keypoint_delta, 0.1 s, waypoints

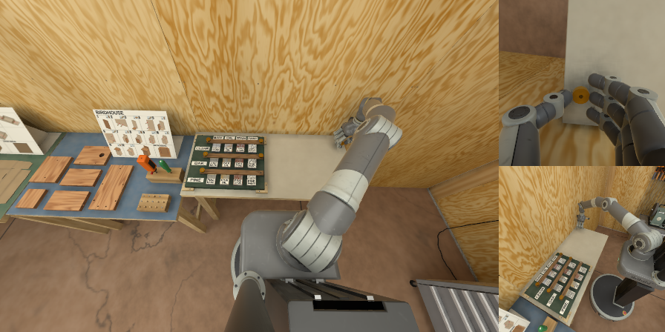R 592 840 661, 0 100 0, -100 0 -3, 24, tips 0 -26 175, 30 18 177, 0 21 178, -30 19 177. Base. Camera 879, 0 87 50, 100 0 0

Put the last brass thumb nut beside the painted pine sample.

R497464499486500498515500499t500502500i500499500m500495499r500500500 B500500500
